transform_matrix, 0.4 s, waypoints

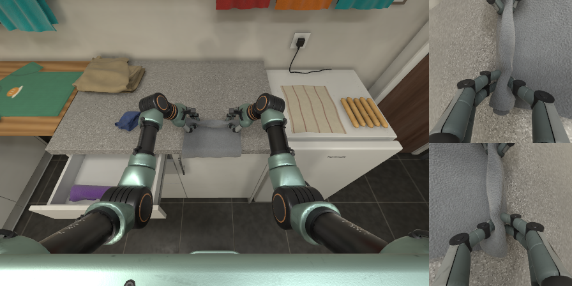R 659 -69 195, 39 47 -79, 90 0 44, 8, tips 0 -15 146, 12 7 147, -12 12 147. L 660 84 196, 39 -47 -79, -90 1 -44, 8, tips 0 17 145, 12 -7 147, -12 -9 147. Base. Head 0 56. Camera 126 0 829, 55 0 -83, 0 -100 0
right matrix: -0.207 0.898 0.389 0.659 0.883 0.000 0.470 -0.069 0.422 0.441 -0.792 0.195; gripper: 0.008; thumb: 0.000 -0.015 0.146; index: 0.012 0.007 0.147; middle: -0.012 0.012 0.147
left matrix: -0.215 -0.896 0.389 0.660 -0.881 0.006 -0.473 0.084 0.421 -0.445 -0.790 0.196; gripper: 0.008; thumb: 0.000 0.017 0.145; index: 0.012 -0.007 0.147; middle: -0.012 -0.009 0.147
base: 0.000 0.000 0.000
head: 0.000 0.980

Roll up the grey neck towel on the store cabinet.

right matrix: -0.206 0.898 0.388 0.657 0.883 0.000 0.469 -0.069 0.421 0.440 -0.793 0.196; gripper: 0.000; thumb: 0.000 -0.003 0.141; index: 0.012 -0.004 0.143; middle: -0.012 0.003 0.143
left matrix: -0.215 -0.896 0.389 0.658 -0.881 0.006 -0.473 0.084 0.421 -0.444 -0.791 0.197; gripper: 0.000; thumb: 0.000 0.007 0.141; index: 0.012 0.004 0.143; middle: -0.012 0.000 0.143
base: 0.025 0.000 -0.001
